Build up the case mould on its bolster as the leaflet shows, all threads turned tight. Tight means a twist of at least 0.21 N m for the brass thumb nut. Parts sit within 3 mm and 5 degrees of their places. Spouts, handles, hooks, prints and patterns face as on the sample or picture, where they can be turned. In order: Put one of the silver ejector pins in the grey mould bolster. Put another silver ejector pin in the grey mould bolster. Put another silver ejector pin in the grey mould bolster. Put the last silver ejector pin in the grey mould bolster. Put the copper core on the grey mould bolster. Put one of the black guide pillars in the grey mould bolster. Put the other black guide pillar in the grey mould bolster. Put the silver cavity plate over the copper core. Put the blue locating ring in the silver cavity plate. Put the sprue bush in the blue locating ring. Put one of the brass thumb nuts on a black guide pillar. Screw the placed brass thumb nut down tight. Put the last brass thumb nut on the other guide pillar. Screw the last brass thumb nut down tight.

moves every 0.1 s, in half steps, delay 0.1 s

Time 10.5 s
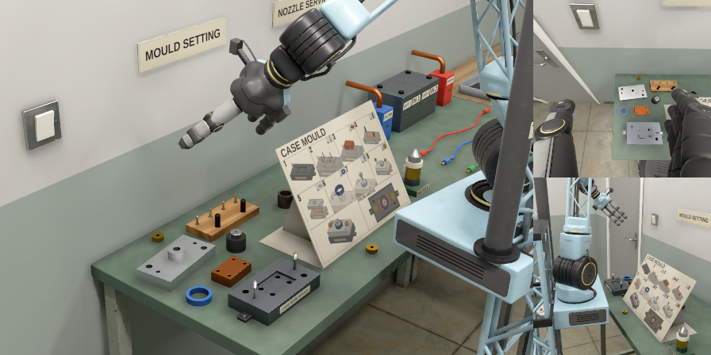C528 R484651588447573543565503576152t500408676i530590678m500590678r470590678e608562625

hold
Ri500503499r500503499
Ri500513494r500513494
Ri500520490r500520490
Ri500528483r500528483
Ri500521485r500521485
Ri500511491r500511491
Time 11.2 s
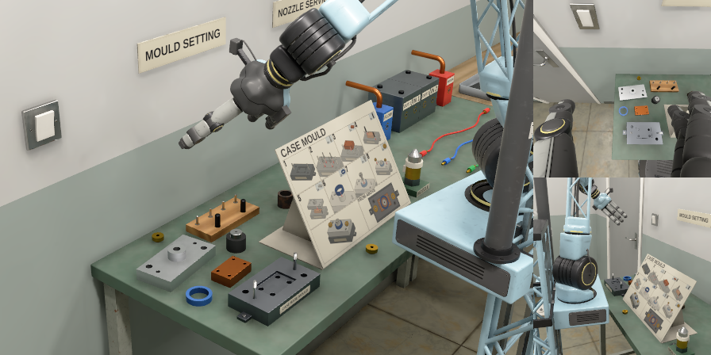C528 R484651588447573542565503576152t500407676i530619662m500590678r470619662e608562625

Ri500505496r500505496
hold
hold
Ri500505496r500505496 B495500500
Ri500504496r500504496 B484500500
R503498497 B469500500
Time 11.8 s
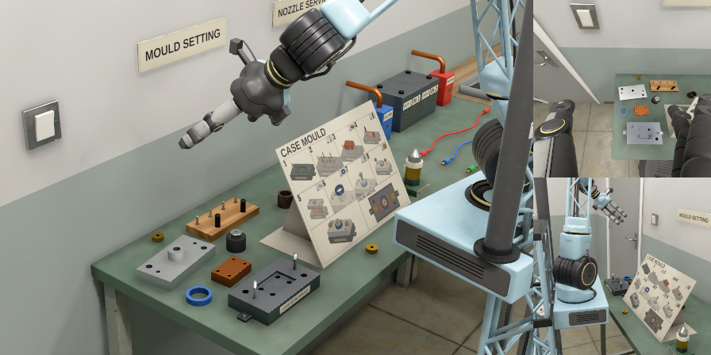C528 R485652587447573542565503576152t500407676i530623659m500590678r470623659e610562623

Ri500501499r500501499 B455500500
B447500500
B445500500
B449500500
B457500500
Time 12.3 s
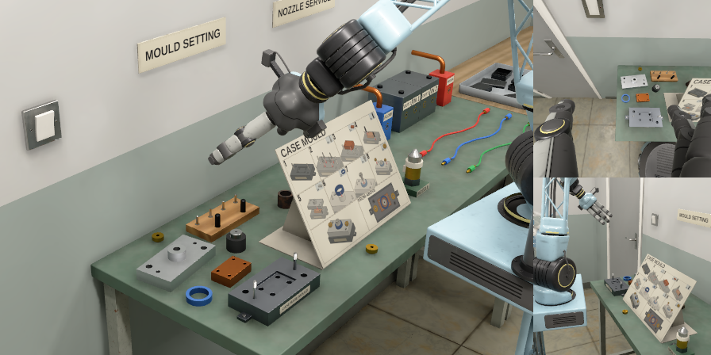C528 R502651567447573542565503576152t500407676i530625657m500590678r470625657e627562603

B470500500
B485500500
hold
hold
hold
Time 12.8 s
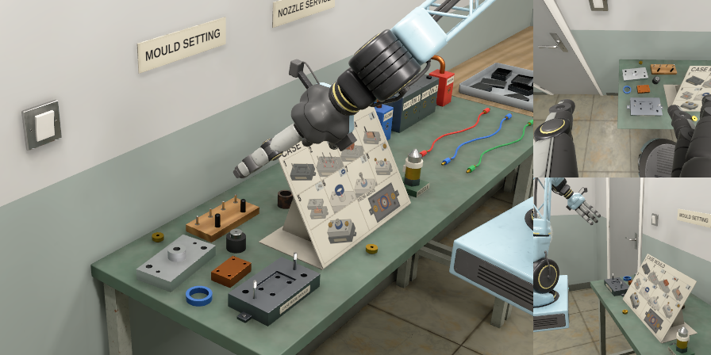C528 R509651560447573543565503576152t500407676i530624657m500590678r470624657e633562597

hold
R497504508501498502500t500503500m500498500
R493510519503496503500t500506500m500494500
R490516528504494505500t500509500m500491500
R488520535505490506500t500510500m500490500
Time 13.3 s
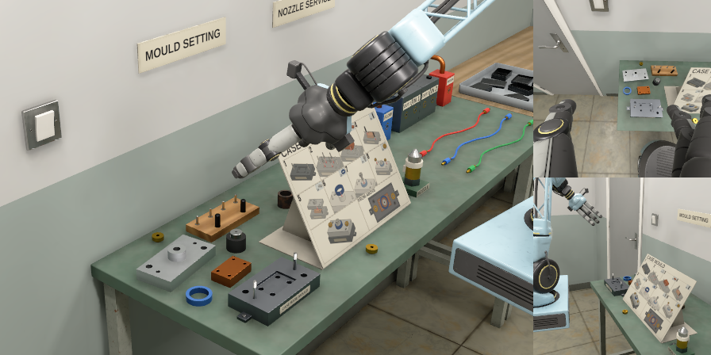C528 R508653562445572542563503578150t500412676i530624657m500585679r470624657e633561597

R481524546505488509500t500510499m500490499
R481528554506486510500t500508499m500490499
R479532558508486509500t500507500m500490500
R478534559508486509500t500506500m500490500
R476534558508486509500t500507500m500489500
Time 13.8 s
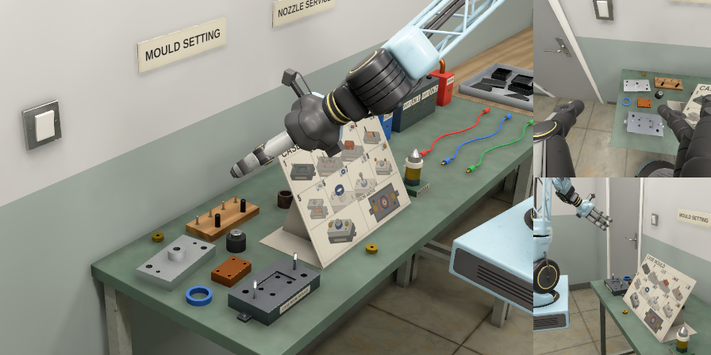C528 R502660575435565539553502585121t500425676i530624657m500569678r470624657e636561599

R478532559507486508500t500507500m500489500
R476532558505486506500t500508500m500489500
R475532559505486506500t500508500m500489500
R475532559504486507500t500509500m500488500
R478532559502486506500t500509499m500488500
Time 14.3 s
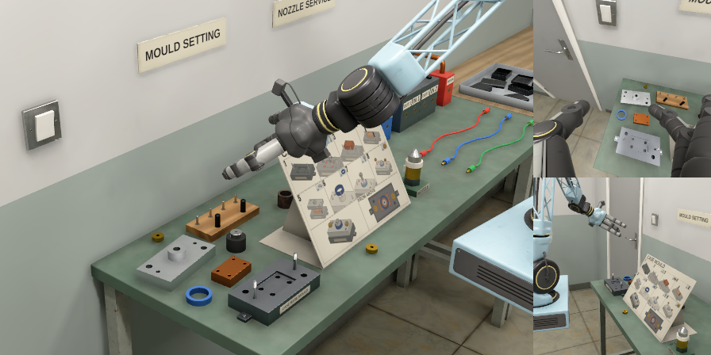C528 R495669591426558533541500591094t500435676i530624657m500552678r470624657e634561602

R478532559503486503500t500509499m500488500
R476532561503486503500t500509500m500488500
R475532559501486502500t500509500m500489500
R476532561500486500500t500510500m500489500
R478532559500488500500t500511500m500488500
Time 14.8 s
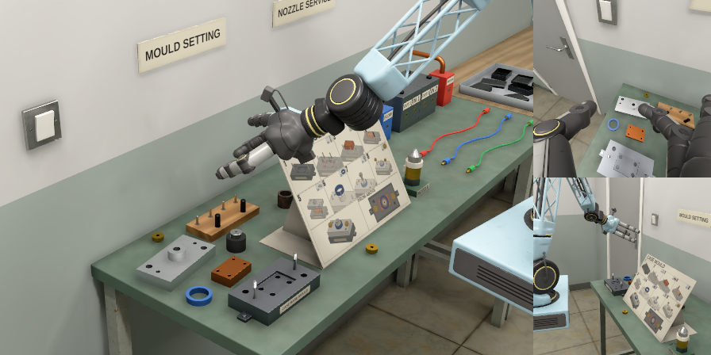C528 R488678606421556524529499596064t500448676i530624657m500535678r470624657e628563608

R476532558500488500500t500511500m500488500
R477532552500488500500t500512500m500489500
R480530547499488498500t500512500m500495500
R486528539499488498500t500512500m500496500
R488526532500490500500t500512500
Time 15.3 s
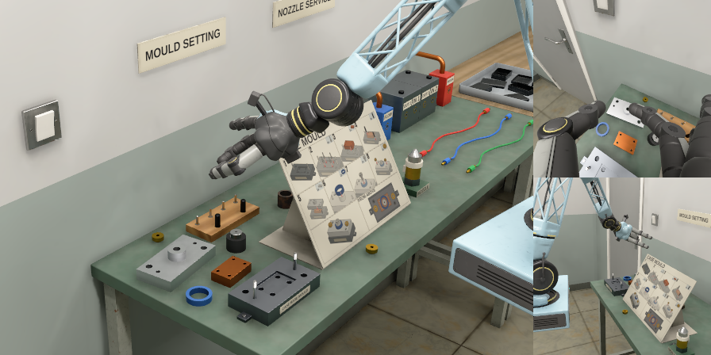C528 R482687620419557515518499598033t500464676i530624657m500520678r470624657e620566619

R490524522498492501500t500512500
R493522514498494501500t500503499m500494498
R497516508t500514495i500495504m500476490r500495504
R500512503t500502500i500500499m500501500r500500499
R500506500t500502501i500501499r500501499
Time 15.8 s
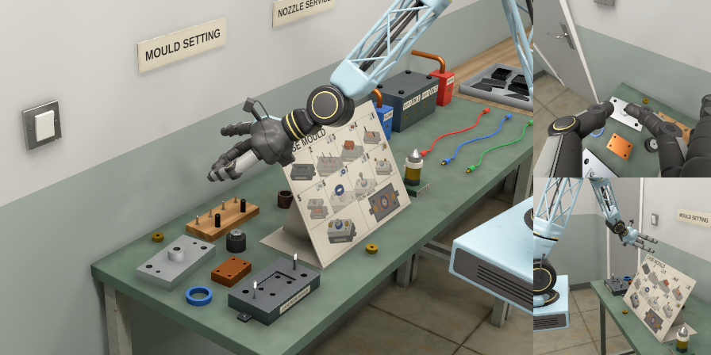C528 R480693625418557510512500599004t500478674i530622659m500506673r470622659e616569627

Rt500498501m500509503
Rt500501501m500506502
hold
R500496500499500498500
R499480508495502491500
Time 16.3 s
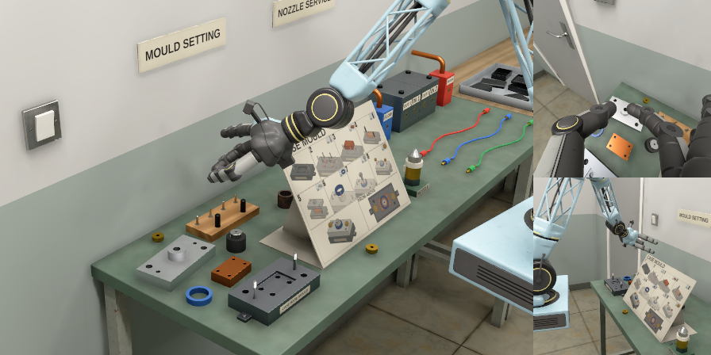C528 R480693625419557510512500599016t500479676i530625657m500518678r470625657e616569627

R500466524490504482500
R501482555485504476500
R498514589482506473500
R498546608486506472500
R499562602490506474500
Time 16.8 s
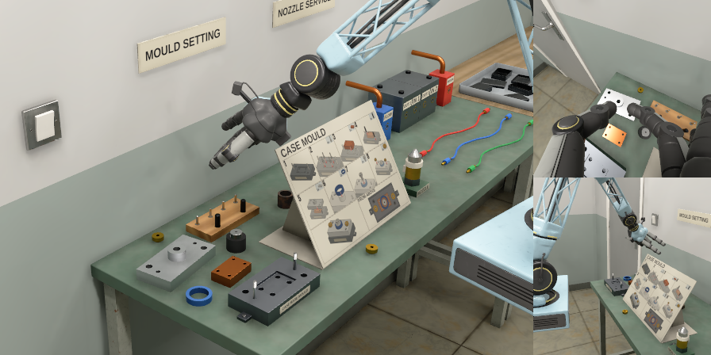C528 R480694642433574505518509598016t500479676i530625657m500519678r470625657e615569624

R499568599493508474500e435532514
R499570602496510474500
R500568601500512473500
R500568598503512473500
R498568598506514473500
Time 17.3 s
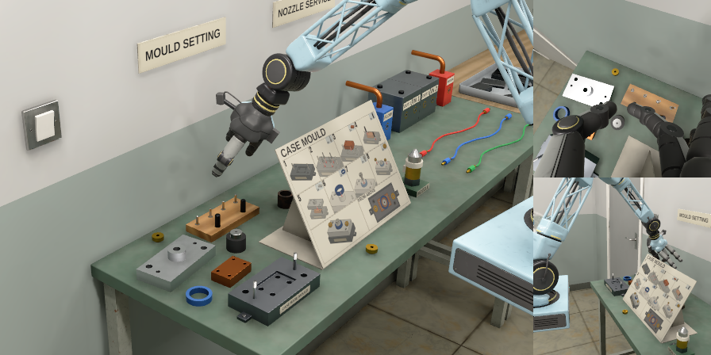C528 R480713669454588507529507596016t500479676i530625657m500519678r470625657e596580628

R498570598506514473500
R498572586507512475500
R498572574509512476500
R496568554508510482500
R498562534506506489500
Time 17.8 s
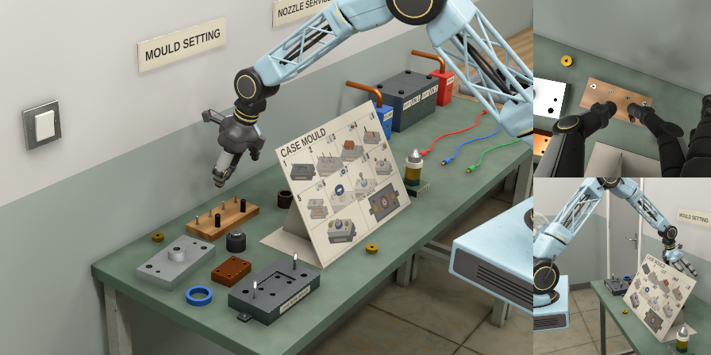C528 R480732691476596516539494592016t500479676i530625657m500519678r470625657e574597628

R500548516
R501532507
R500514500
hold
R500500500
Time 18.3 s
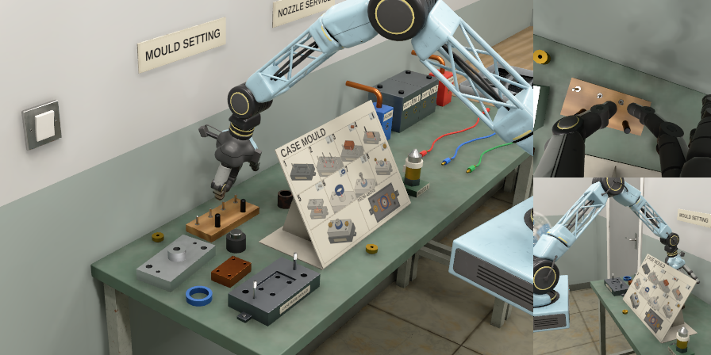C528 R480740693477596518540492591016t500479676i530625657m500519678r470625657e570602629

hold
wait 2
R503512503501500502500
R502524506
R501530504
R501528502
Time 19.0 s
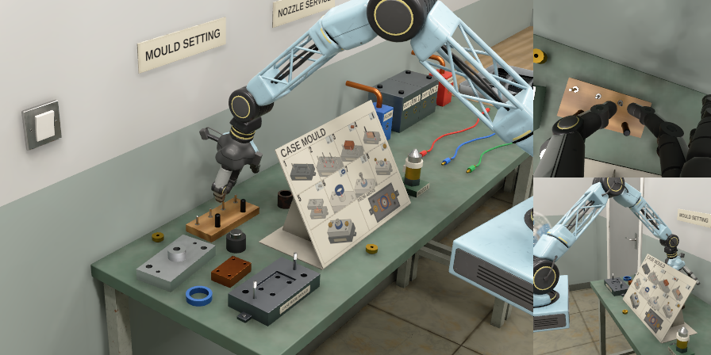C528 R480744694477596519540492591016t500479676i530625657m500519678r470625657e569603630

R500526500
R500522500
R500512500
hold
hold
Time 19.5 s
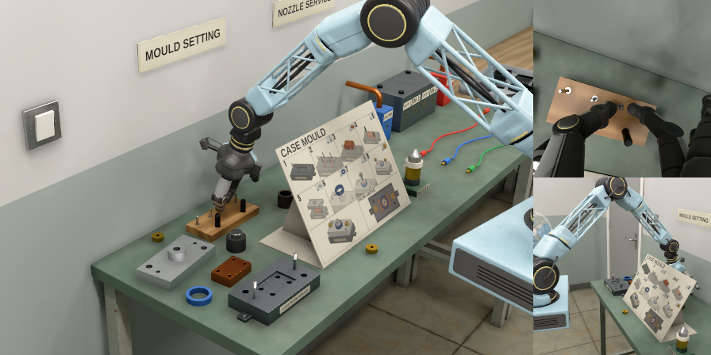C528 R480749694477595519540492591016t500479676i530625657m500519678r470625657e567606631

hold
Rt500501500m500498500
Rt500505500m500495500
Rm500495500
Rt500505500m500495500
Rt500505500m500495500
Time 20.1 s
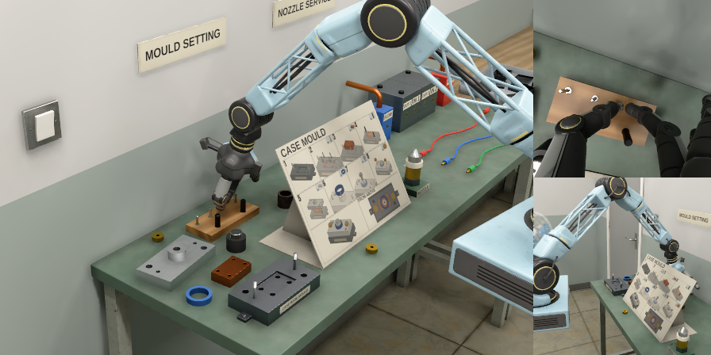C528 R480749694477595519540492591007t500483676i530625657m500514678r470625657e567606631

Rt500505500m500495500
Rt500505500m500494500
Rt500502499i500499501m500496498r500499501
Rt500504497i500494505m500491495r500494505
Ri500493506m500491495r500493506
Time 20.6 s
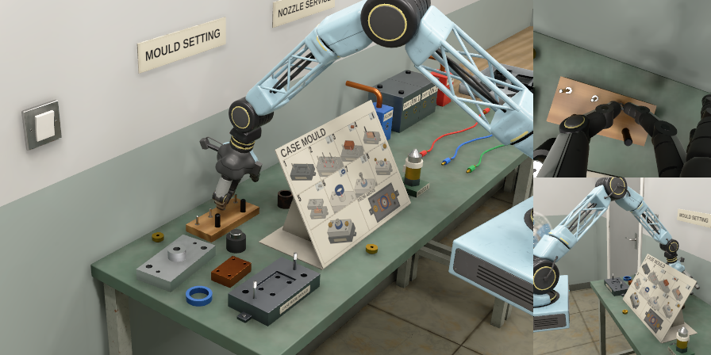C528 R480749694477595519540492591002t500486676i530623658m500511678r470623658e567606631

Rt500506498i500492506m500490496r500492506
Ri500492506r500492506
Ri500492506m500491497r500492506
Ri500492505r500492505
Ri500492505r500492505
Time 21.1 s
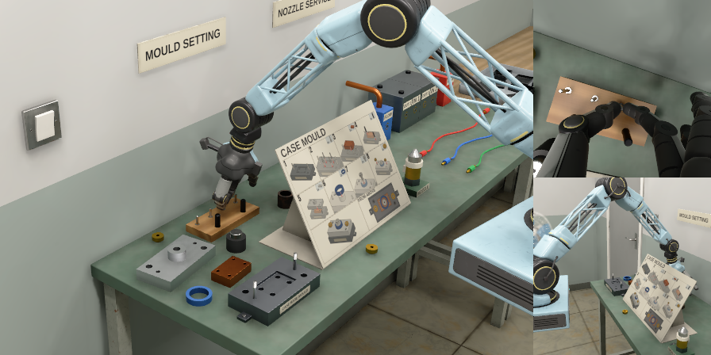C528 R480749694477595519540492591001t500486676i530611668m500511678r470611668e567606631

R500498500i500492505r500492505
R500484500i500492505r500492505
R502468499500498500500i500492505r500492505
R502454493500492500500i500493503r500493503
R501450483499484498500
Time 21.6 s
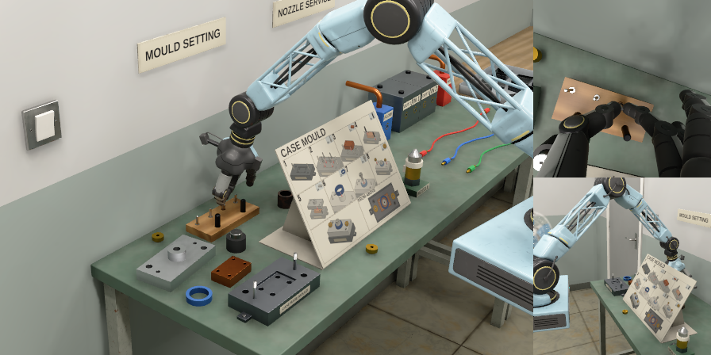C528 R480743694476595518538492592001t500486676i530599675m500511678r470599675e570602630

R496448447499474498500
R495452409499468498500i500498501r500498501
R492466382499468498500
R494486372500472497500
R498498369499472498500
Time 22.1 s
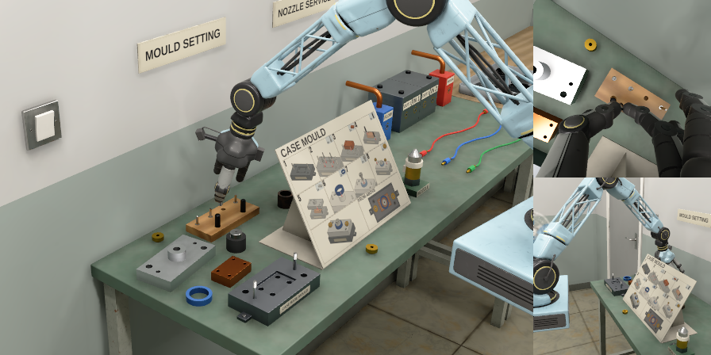C528 R479733669474596511512492599001t500486676i530595676m500511678r470595676e578592623

R505498368499470498500
R523498377497464500500
R543502382497460500500
R568502395498462501500
R589502404498468501500
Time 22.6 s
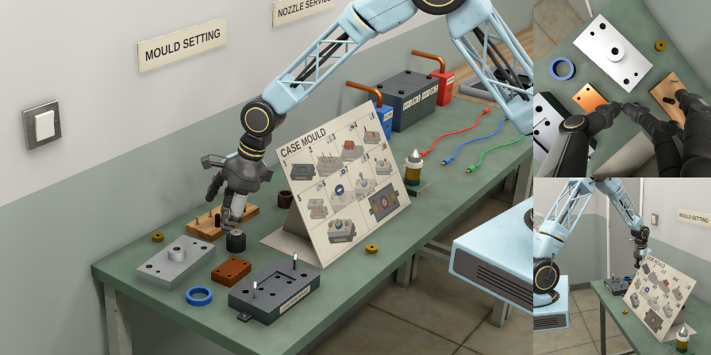C528 R488733636471596501479492597001t500486676i530595676m500511678r470595676e587584617

R599504413498472501500
R599508422498476501500
R585514433498484501500
R569520445499492498500
R542526466
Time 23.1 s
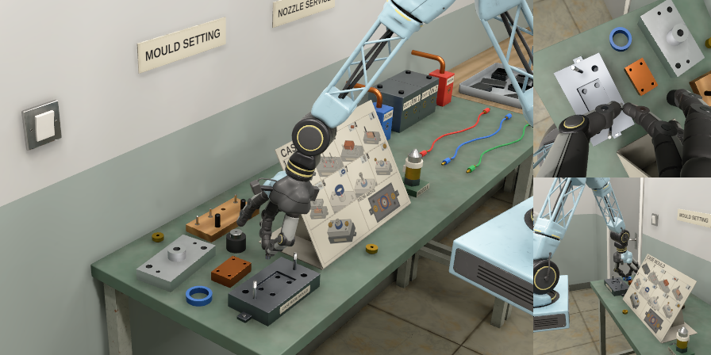C528 R512736616470595496461492592001t500486676i530595676m500511678r470595676e599575614

R521526484
R507516496
hold
hold
R500500500
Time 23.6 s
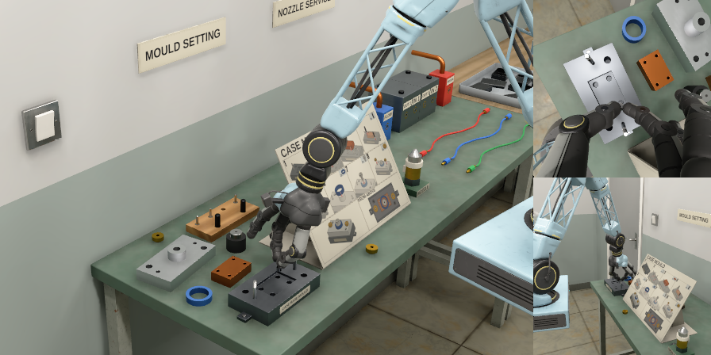C528 R514739614470595495461492592001t500486676i530595676m500511678r470595676e598576614

hold
R498504501
R497508503
R498512504
R501512502
R502510499
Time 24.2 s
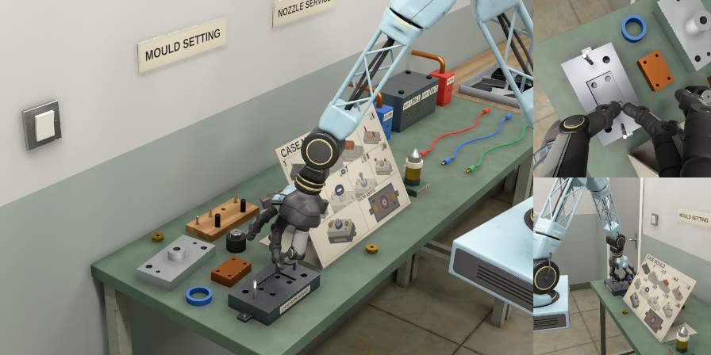C528 R514741614471595495461492592001t500486676i530595676m500511678r470595676e596577615

R500510500
R500510500
R500510500
R500512500
R500512500
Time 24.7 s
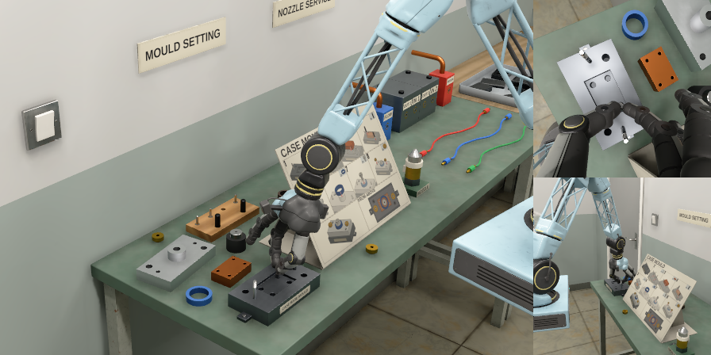C528 R514744614471595495461492592001t500486676i530595676m500511678r470595676e594579616

hold
hold
hold
hold
R501500502t500505498m500493497
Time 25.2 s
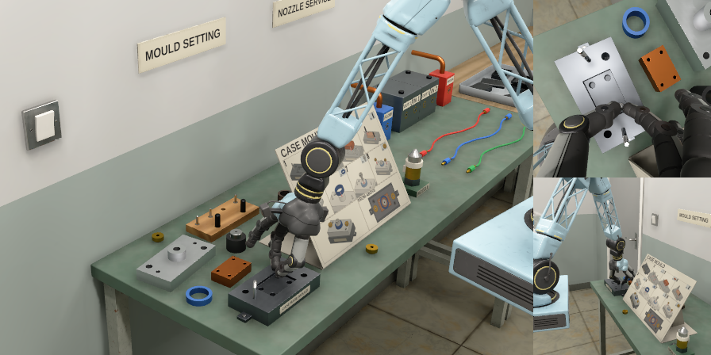C528 R514745614471595495461492592001t500486676i530595676m500511678r470595676e593579616

R501502502t500502499m500498499
Rt500499500m500501500
hold
Rt500499500
Rt500499500m500501500
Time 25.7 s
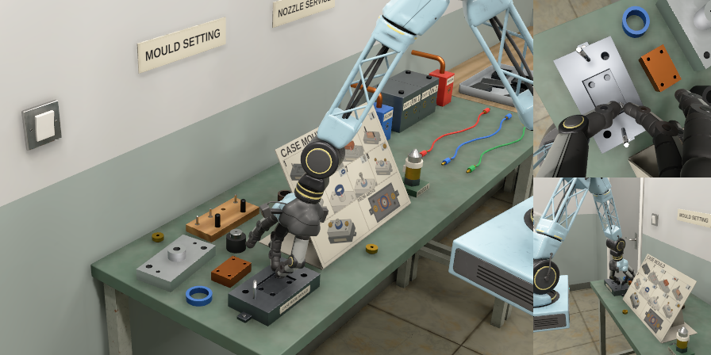C528 R514746614471595495461492592004t500485676i530595676m500513679r470595676e593579616

Rt500497500m500503500
Rt500495500i500510495m500505500r500510495
Rt500496500i500517491r500517491
Rt500498500i500517490r500517490
R500496500i500516489m500500499r500516489
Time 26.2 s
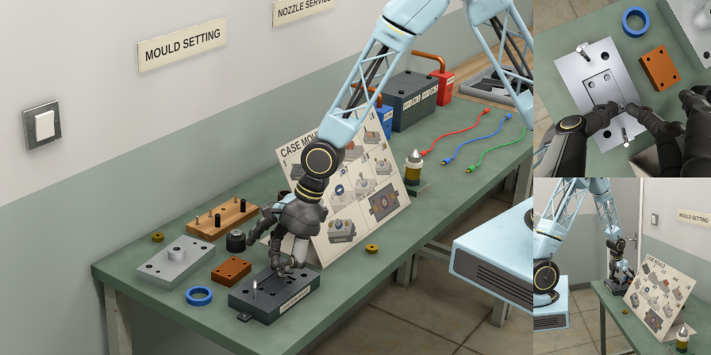C528 R514746614471595495461492592013t500481676i530607670m500517679r470607670e593579616

R497478503t500499500i500514489m500501500r500514489
R488458508i500511492m500501500r500511492
R461452529501506502500
R431456552503512503500i500503498r500503498
R412472564502522506500i500501499r500501499
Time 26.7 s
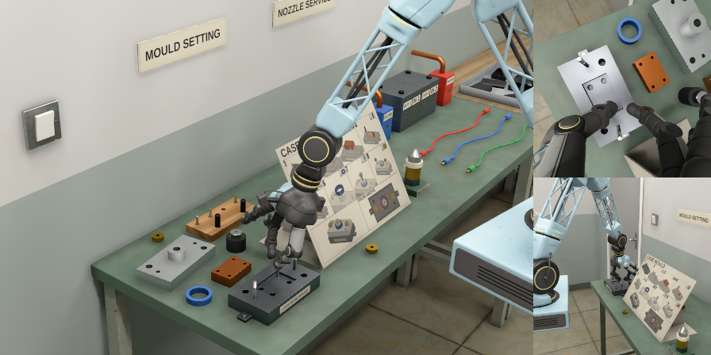C528 R508737619469595497464491593015t500480676i530624658m500518678r470624658e596577614

R407484570504532510500
R407492573503536513500
R407494576503538516500i500503497r500503497
R411498583503544516500
R419498587500550516500
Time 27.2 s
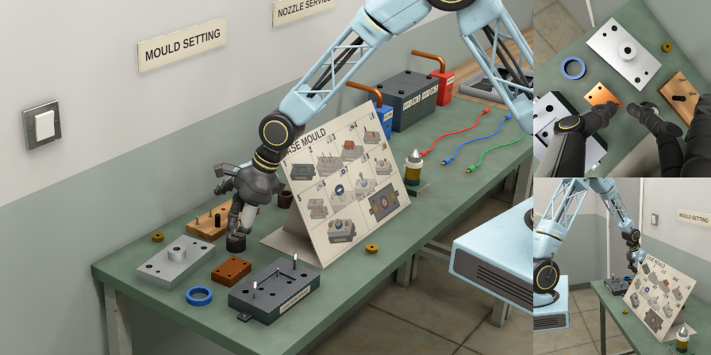C528 R483734638462592509495488599015t500480676i530622659m500518678r470622659e583586609

R438500596498554513500
R462500608496558511500
R492502613495556507500
R518502615496548501500e471528504
R536502617496542498500
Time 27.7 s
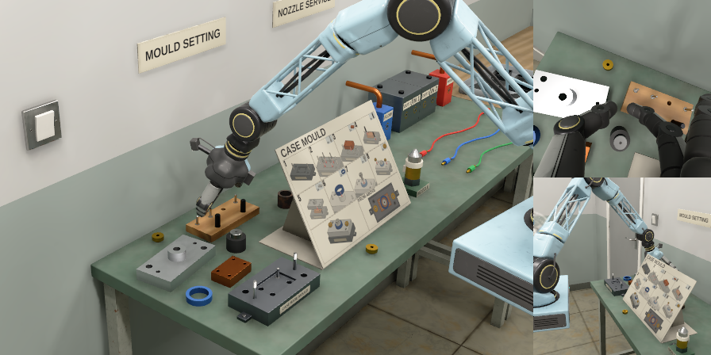C528 R472734666464590525544493589015t500480676i530622659m500518678r470622659e572596605

R545504615496540495500
R548506607496538493500
R548510601496536493500
R541516586498530494500
R531524566499522496500
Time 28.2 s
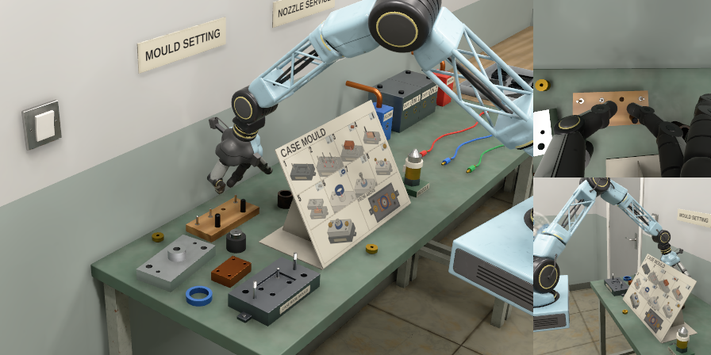C528 R484736696479593531573494568015t500480676i530622659m500518678r470622659e566603611

R517526538500512497500
R510524518502504499500
R504514505
hold
hold
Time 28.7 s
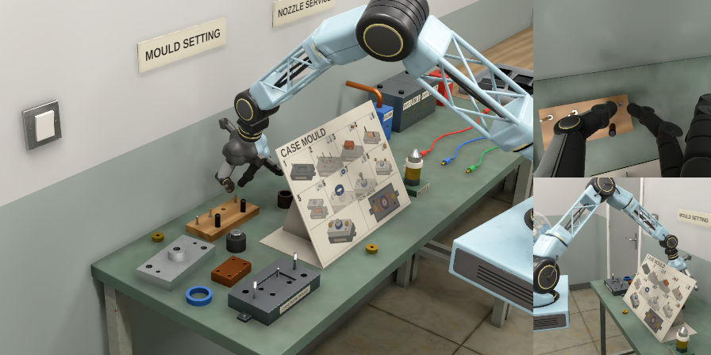C528 R488741703483593533578492563015t500480676i530622659m500518678r470622659e563607613

hold
R503510500
R504522502501500502500
R501528502
R500524500
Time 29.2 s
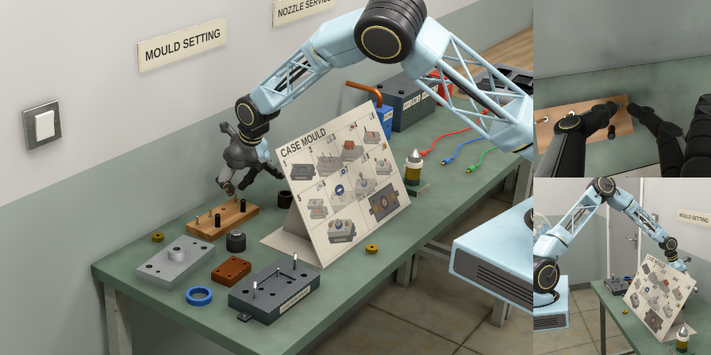C528 R488745704482593533578492563015t500480676i530622659m500518678r470622659e561608614

R500520500
R501518502
hold
R500502500
hold
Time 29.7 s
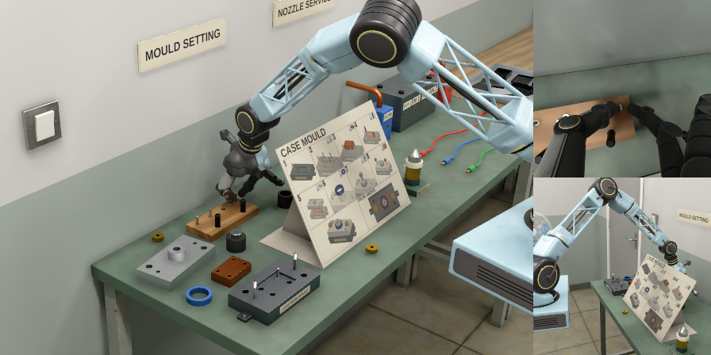C528 R488749704482593533578492563015t500480676i530622659m500518678r470622659e560610615

hold
Rt500503500i500502498m500497500r500502498
Rt500506500m500494500
hold
Rt500506500m500494500
Rt500506500m500494500
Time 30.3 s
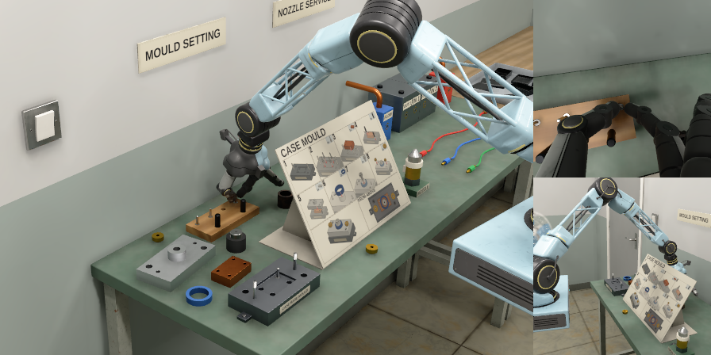C528 R488749704482593533578492563004t500485676i530621660m500513679r470621660e560610615

Rt500501499m500498499
Rt500503498i500502498m500494497r500502498
Rt500506497i500498502m500490495r500498502
Ri500493505r500493505
Ri500492506r500492506
